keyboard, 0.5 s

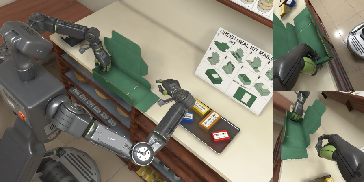R 184 1098 931, -12 93 36, -29 -38 88, 0, tips 33 78 94, 29 110 122, 5 40 64, -10 37 59, -22 37 56. L -155 1197 1173, -24 96 16, -79 -29 54, 7, tips 12 -36 123, 19 -57 124, 5 -60 122, -12 -61 121, -28 -60 109. Base. Camera 2084, 3 76 65, 100 -5 0

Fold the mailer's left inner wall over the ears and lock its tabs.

R> d8 f23 w11 i1 q3 little 0 1 -1 L> d2 r1 s1 z38 thumb 2 24 2 index 2 -23 1 middle -1 -21 3 ring 0 -20 1 little 0 -22 0
